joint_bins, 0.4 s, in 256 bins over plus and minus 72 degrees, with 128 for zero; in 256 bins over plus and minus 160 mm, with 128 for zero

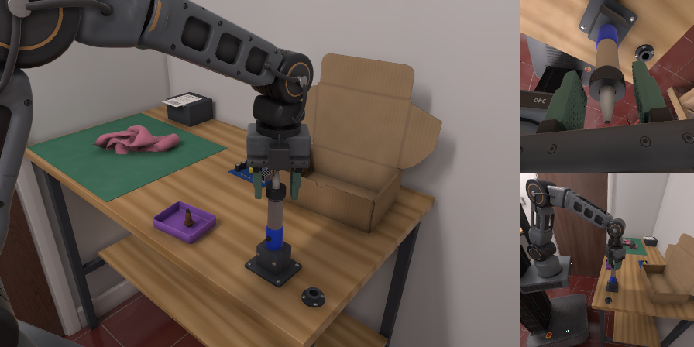R joints 28 18 98 0 64 131, 456 -210 174, 0 0 -100, 36 -93 0, 48. Torso joints 424. Camera -78 -387 510, 82 31 -48, 36 -93 1

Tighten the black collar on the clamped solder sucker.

128 127 126 128 131 128 245 128
